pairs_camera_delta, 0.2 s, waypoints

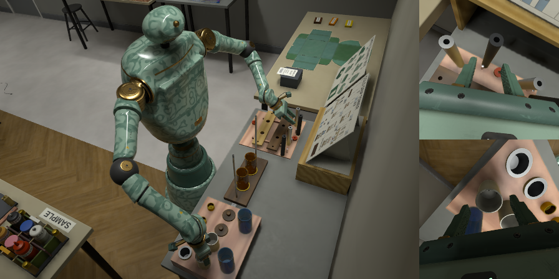R -33 431 1104, 11 68 72, -53 -57 63, 74. L 457 -113 1600, 76 55 34, -22 72 -66, 46. Base. Camera 1234, -11 -69 -72

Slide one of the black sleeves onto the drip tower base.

R: position x=+1 y=+0 z=+1 rotation rx=-0.2 ry=+0.1 rz=-0.2 | L: position x=+21 y=+15 z=+8 rotation rx=+0.1 ry=+0.1 rz=+0.0 | base forward=+0 left=+0 turn_left=+0.0
